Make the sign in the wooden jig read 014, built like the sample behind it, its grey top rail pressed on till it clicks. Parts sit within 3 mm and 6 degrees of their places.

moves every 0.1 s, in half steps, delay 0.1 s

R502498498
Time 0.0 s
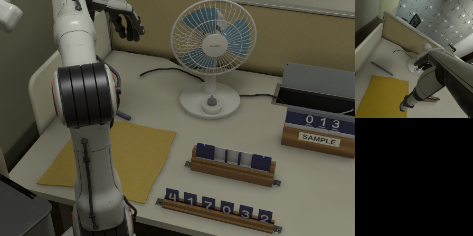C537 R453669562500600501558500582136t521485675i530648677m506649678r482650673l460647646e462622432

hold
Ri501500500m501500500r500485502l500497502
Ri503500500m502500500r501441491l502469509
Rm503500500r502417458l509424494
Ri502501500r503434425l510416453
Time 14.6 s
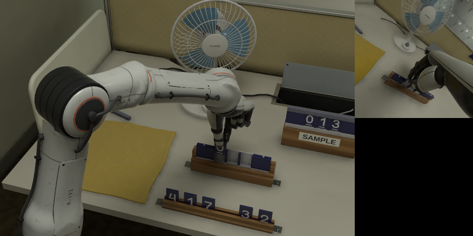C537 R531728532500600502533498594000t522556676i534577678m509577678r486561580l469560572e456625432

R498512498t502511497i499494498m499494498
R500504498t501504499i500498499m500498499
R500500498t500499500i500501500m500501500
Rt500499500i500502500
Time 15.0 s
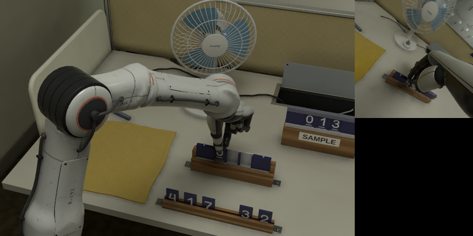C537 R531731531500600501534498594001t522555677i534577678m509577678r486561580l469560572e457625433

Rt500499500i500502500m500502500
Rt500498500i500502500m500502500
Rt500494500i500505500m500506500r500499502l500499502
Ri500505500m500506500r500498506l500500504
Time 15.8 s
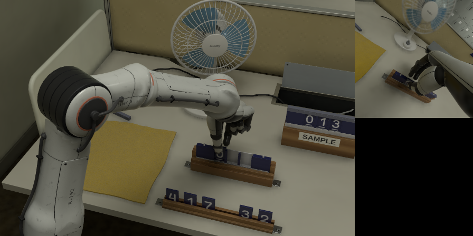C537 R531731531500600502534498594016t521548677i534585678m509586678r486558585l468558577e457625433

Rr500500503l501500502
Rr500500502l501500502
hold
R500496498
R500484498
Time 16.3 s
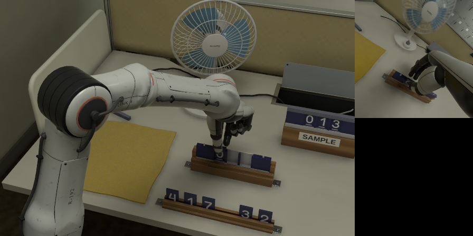C537 R531731531500600502534498594017t522548677i534586678m509586678r486557594l470556584e457625433

R498470498
R493456489
R484456475
R472478449500498500500
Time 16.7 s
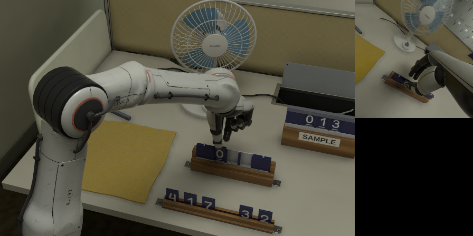C537 R531726531501600502534498594017t522548677i534586678m509586678r486557594l470556584e455624430

R458504428498498502500
R453520418498498502500
R451526415
R451528415498498502500
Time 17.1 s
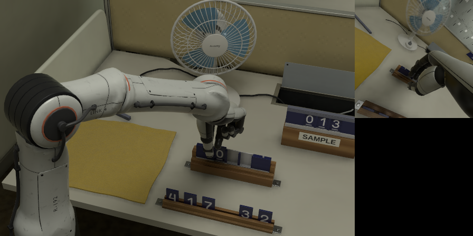C537 R524724519501600502533498594017t522548677i534586678m509586678r486557594l470556584e445622420

R455526422
R462522430496498502500
R467518443
R477514460
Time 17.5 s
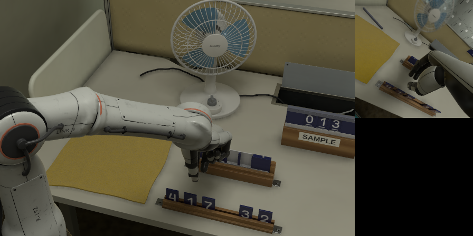C537 R513730500501600502532498595017t522548677i534586678m509586678r486557594l470556584e433622410

R483512470
R493506483
R499502494
hold
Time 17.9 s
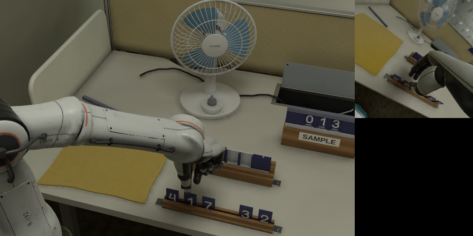C537 R509733494501600501532499595017t522548677i534586678m509586678r486557594l470556584e428622407

hold
hold
hold
hold
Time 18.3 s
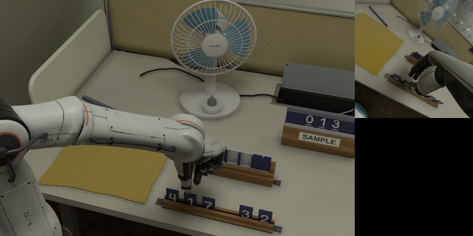C537 R509733494500600500532500595017t522548677i534586678m509586678r486557594l470556584e428622408

R500512500
R500526502500500502500
R500536502
R500538500
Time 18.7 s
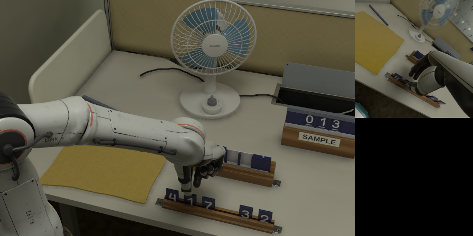C537 R509735494500600500531500595017t522548677i534586678m509586678r486557594l470556584e430622409

R500532498
R500518500
R500506500
hold
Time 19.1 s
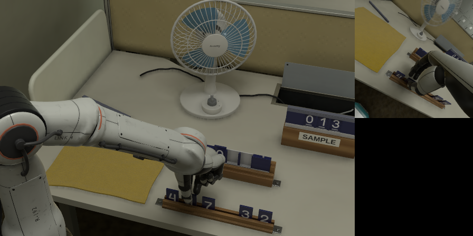C537 R509742494499600500531500595017t522548677i534586678m509586678r486557594l470556584e434622411

hold
Rt500503500i500498500m500497500
Rt500506500i500495500m500494500
hold
Rt500505500i500495500m500494500
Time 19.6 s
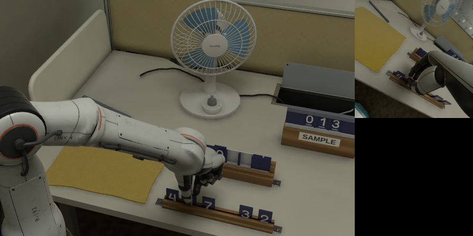C537 R509742494499600500532500595012t522550677i534584678m509583678r486557594l470556584e434622411

Rt500505500i500495500m500494500
Rt500505500i500495500m500494500
Rt500500499i500495500m499500499
Rt500507498i499498499m499496498r500500499l500500499
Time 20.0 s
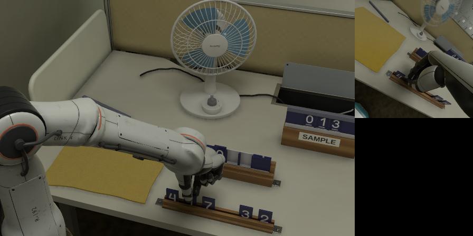C537 R509742494499600500532500595002t522554677i534579678m510577679r486557594l470556584e434622411

Rt501513496i498496498m499494497r500500496l500500497
Rt502518494i498495497m499491496l501501496
Rr500500496l501501496
Ri499493498r500500496l501501496
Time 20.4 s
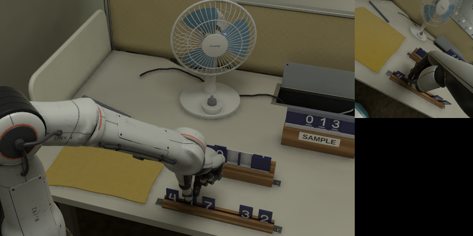C537 R509742494499600500532500595001t522555677i534578678m509577678r486557591l469556582e434622411

Rm500491496r500501496
Rt501516495r500501496l500501497
Ri498493497r500501496l500501497
R500496498
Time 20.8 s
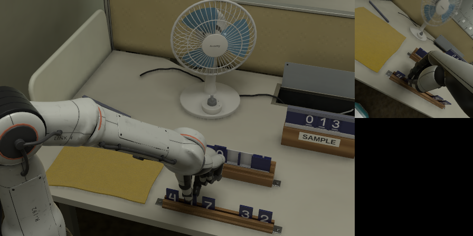C537 R509742494499600500531500595000t522556677i534577678m509577678r486558585l470557577e434622411

R500486498r500501496l500501497
R500470500
R500454500
R502438502r499502499l500501499
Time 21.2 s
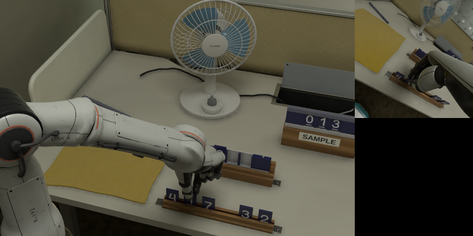C537 R509739494499600500532500595000t522556677i533577678m509577678r486558581l469559573e432622410

R511424511498500498500
R522418522498500496500
R537434541499500492500
R551456561499500490500
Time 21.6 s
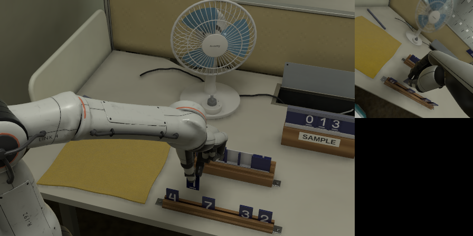C537 R511724496501600500532500595000t522556677i533578678m509577678r486560580l469560572e428622407

R558482569499500490500
R562496574499500490500
R558502571501500488500
R558502569501502486500
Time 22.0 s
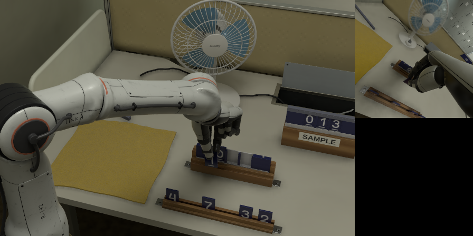C537 R524718511508600498532499595000t522556677i533578678m509577678r486560580l469560572e439621415

R549502559501502488500
R540502548503500490500
R529500535
R520500524
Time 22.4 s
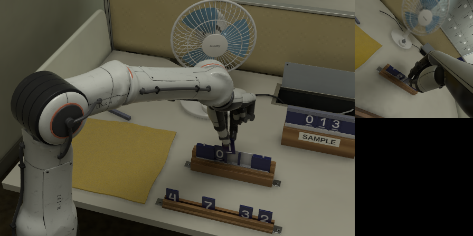C537 R536718524515599497532498595000t522556677i533578678m509577678r486560580l469560572e449623425

R511500513
hold
hold
hold
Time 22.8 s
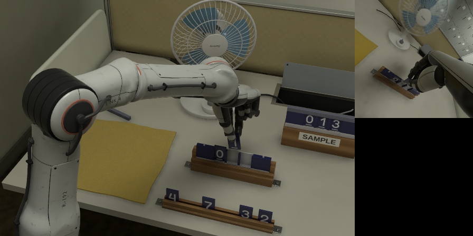C537 R539719527516599498532497595000t522556677i533578678m509577678r486560580l469560572e452623428

hold
hold
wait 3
R500504502498500500500
R500510504496498500500
